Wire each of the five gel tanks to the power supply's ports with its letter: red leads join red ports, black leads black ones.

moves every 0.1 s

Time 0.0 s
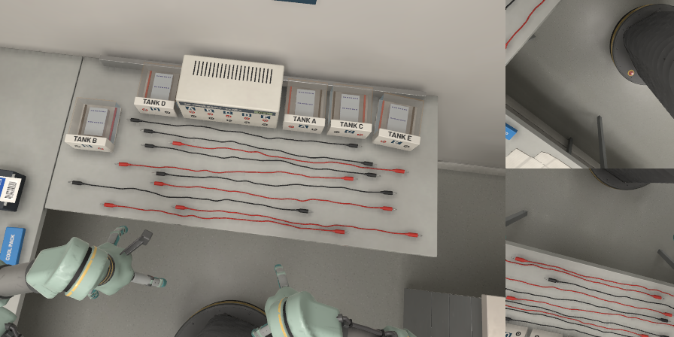C575 R519719233500600500406500534142t500418647i571541647m429541647e580681206 L434712253500600500594500466142t500582647i571459647m429459647e371678235

R501499498 L501499498
R501502498 L501502498
R501509498e500510501 L501508498e501510502
R500517499e500519501 L500517498e501518501
R500523499e499526500 L500523499e501525501
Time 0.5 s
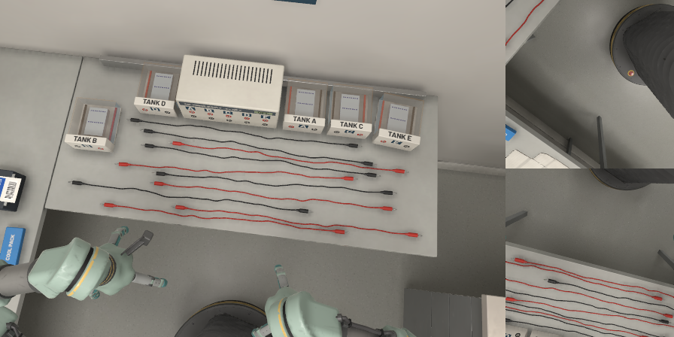C575 R519721233500600500406500534142t500418647i571541647m429541647e580683206 L434714253500600500594500466142t500582647i571459647m429459647e371681235

R500522499e499525500 L500522499e502524500
R501515498 L501515499e502518501
R501507498
hold
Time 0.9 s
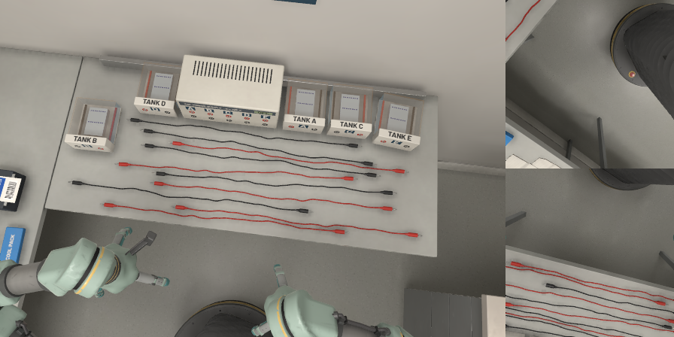C575 R519727234500600500406500534142t500418647i571541647m429541647e580689206 L433720253500600500594500466142t500582647i571459647m429459647e371687235

hold
hold
hold
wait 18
Rt500507500i494497500m506497500 L501498498t500493500i494503500m506503500
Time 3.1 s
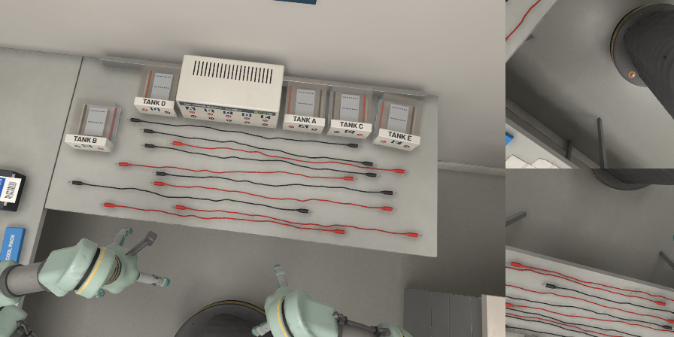C575 R519727233500600500406500534142t500418647i571541647m429541647e580689206 L434720253500600500594500466142t500582647i571459647m429459647e371687235

R500497498t500512500i490494500m510494500 L501497498t500488500i489506500m511506500
Rt500511500i490494500m510494500 Lt500489500i490506500m510506500
Rt500509499i491495499m509495499 Lt500491500i491506500m509506500
Rt500506500i491495500m509495500 Lt500494500i491506500m509506500
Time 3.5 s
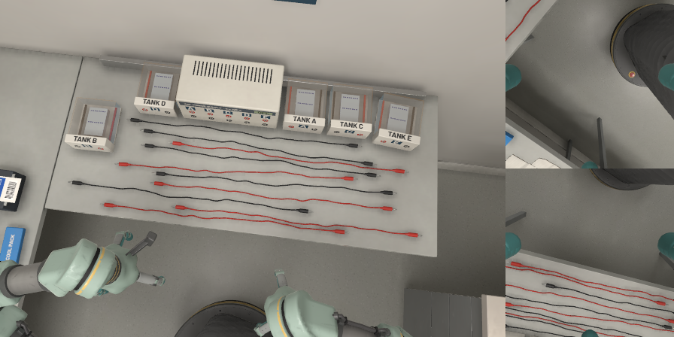C575 R519727233500600500406500534120t500432647i559534647m441534647e579689206 L434720253500600500594500466121t500569647i559466647m441466647e371687235

Rt500505500i491495500m510495500 Lt500495500i490506500m510505500
R501499499t500505500i490494500m510494500 Lt500495500i490505500m510505500
Rt500507500i490494500m510494500 Lt500493500i490505500m510505500
Rt500508500i490494500m510494500 Lt500492500i490505500m510506500
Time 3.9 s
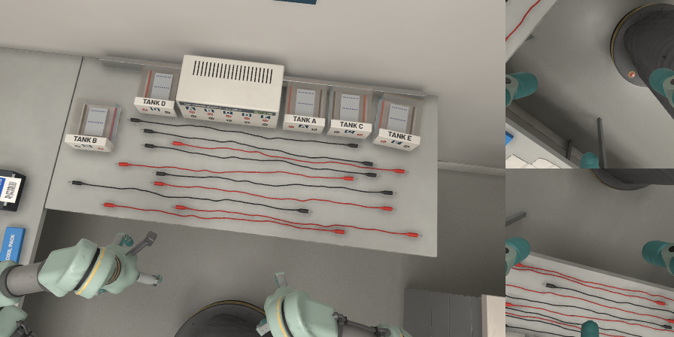C575 R519727233500600500406500534097t500439647i547527647m453527647e579689206 L434720253500600500594500466097t500561647i547473647m453473647e371687235

Rt500508500i490494500m510494500 Lt500492500i490506500m510506500
R501499498t500508500i490494500m510494500 L501497498t500492500i490506500m510506500
R501498497t500508500i490494500m510494500 L501497497t500492500i490506500m510506500
Rt500508500i489494500m511494500 Lt500492500i489506500m511506500
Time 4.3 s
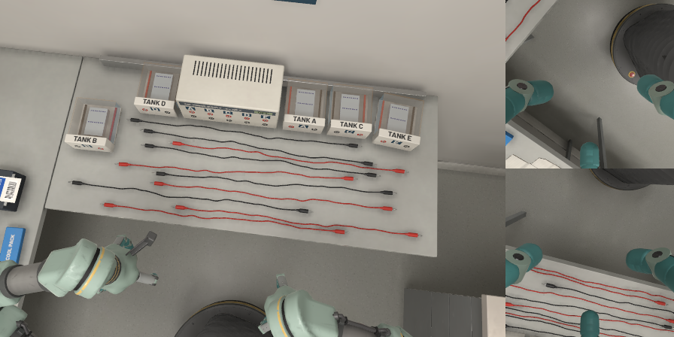C575 R519727233500600500406500534072t500449647i535520647m465520647e580689206 L434720253500600500594500466072t500551647i535480647m465480647e371687235

R501498497t500511500i489494500m511494500 Lt500489500i489506500m511507500
Rt500512500i489494500m511494500 Lt500488500i489507500m511507500
R501499498t500512500i489494500m511494500 Lt500488500i489507500m511506500
Rt500512500i495497500m505497500 Lt500487499i495503499m506503499
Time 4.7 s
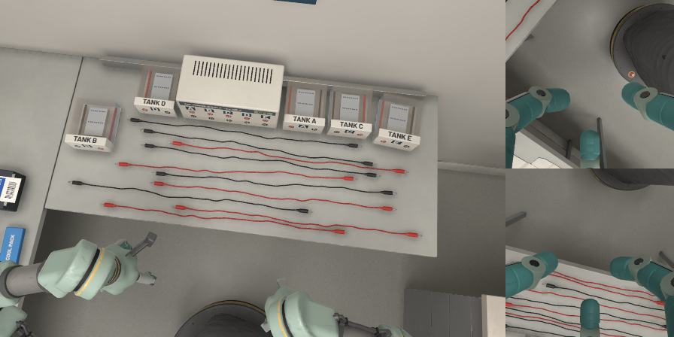C575 R519727233500600500406500534043t500463647i522513647m478513647e580689206 L434719252500600500594500466043t500537647i522487647m478487647e371687235

Rt500513500i495497500m504497500 Lt500487499i496502499m504502499
Rt500512500 Lt500488500 B501500500
Rt500506498i490494496m510494496 Lt500495498i490506496m510506496 B507502498
Rt500502500i499499500m501500500 Lt500499500i499501500m501501500 B516505496
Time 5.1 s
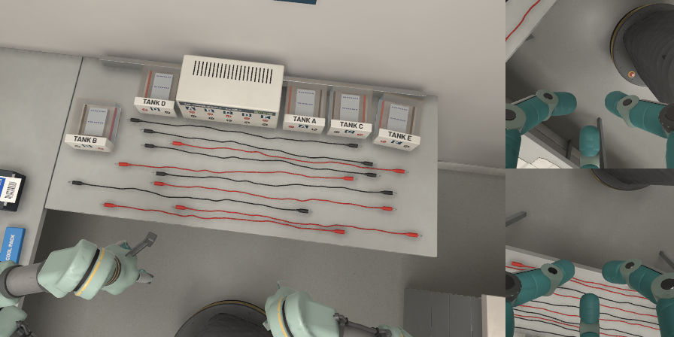C575 R519727233500600500406500534024t500477646i516510646m483509646e580689207 L434719253500600500594500466025t500523646i517490646m483490646e371687236

Rt500502500m499501500 Lt500495498i495503498m505503498 B527509493
Ri504502501 Lt500484494i486508492m514508492 B536511491
Lt500498501i503498502m497498502 B544513488
Lt500504503 B549515487
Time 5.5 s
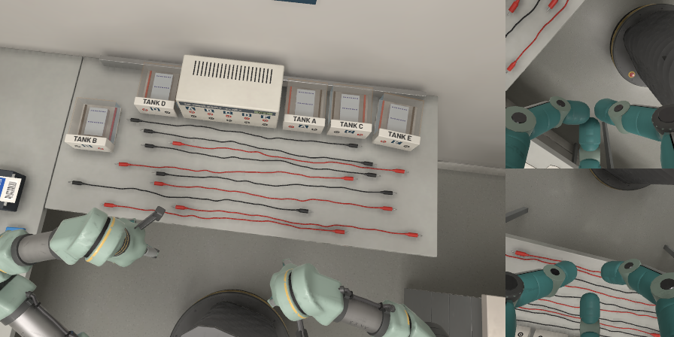C575 R521727244500600500407500536024t500479646i517510647m483510646e582689218 L437719265500600500593500464005t500513642i508496641m492496641e375687253

Li510494505m490494505 B553517486
B555517486
B555516485
B552516486
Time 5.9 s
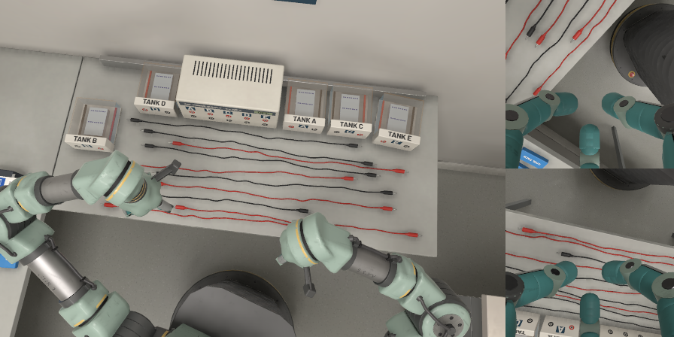C575 R526727266500600500408500540025t500479646i518510646m482510646e586689237 L443719290500600500592500460024t500520647i518490647m483490647e380687280

B548515487
B542513489
B535510491
B526508493
